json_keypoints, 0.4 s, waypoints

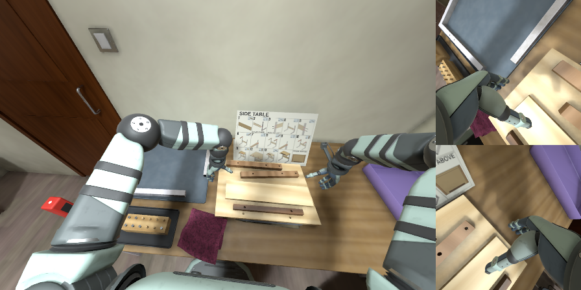R 493 -396 126, 0 53 -85, 2 -85 -53, 81, tips 13 -10 103, 17 89 104, 4 90 105, -10 90 102. L 485 24 125, 2 -53 -85, 1 -85 53, 81, tips 13 10 103, 18 -85 105, 3 -90 105, -10 -90 102. Base. Head 6 48. Camera 134 5 718, 67 7 -74, 10 -100 0
{"right": {"points": [493.6, -459.2, 228.1, 492.4, -352.9, 153.1, 494.4, -438.2, 99.7], "thumb": [12.7, -10.3, 103.3], "index": [17.5, 88.7, 104.4], "middle": [3.8, 90.0, 105.2], "ring": [-10.3, 90.1, 102.3]}, "left": {"points": [482.7, 87.9, 226.7, 485.5, -18.3, 151.6, 484.3, 67.0, 98.3], "thumb": [13.0, 10.2, 103.0], "index": [17.6, -85.2, 105.5], "middle": [3.3, -89.6, 105.4], "ring": [-10.1, -89.7, 102.1]}, "base": [0.0, 0.0, 0.000], "head": [0.097, 0.835]}

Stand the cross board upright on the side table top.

{"right": {"points": [493.6, -457.2, 228.1, 492.4, -350.9, 153.0, 494.4, -436.2, 99.7], "thumb": [13.1, -10.5, 103.1], "index": [17.4, 88.6, 104.3], "middle": [3.8, 89.5, 105.5], "ring": [-10.2, 89.3, 102.1]}, "left": {"points": [482.6, 89.1, 226.5, 485.4, -17.2, 151.5, 484.2, 68.1, 98.1], "thumb": [12.9, 10.3, 103.0], "index": [17.7, -87.9, 104.6], "middle": [3.4, -89.2, 105.4], "ring": [-10.0, -89.7, 102.1]}, "base": [0.1, -0.1, 0.000]}
